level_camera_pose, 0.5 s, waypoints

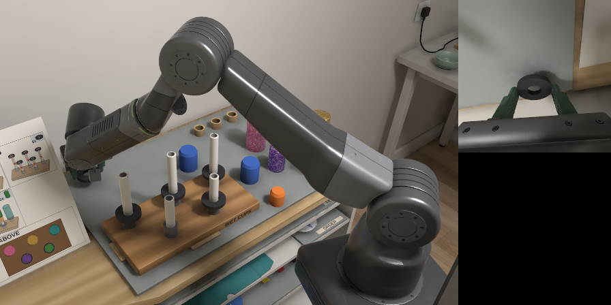R -332 788 918, -20 90 37, -88 0 -48, 55. Base. Camera 839, 2 62 79, 100 -3 0
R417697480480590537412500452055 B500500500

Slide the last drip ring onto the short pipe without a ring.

R418656479480591537412500452045
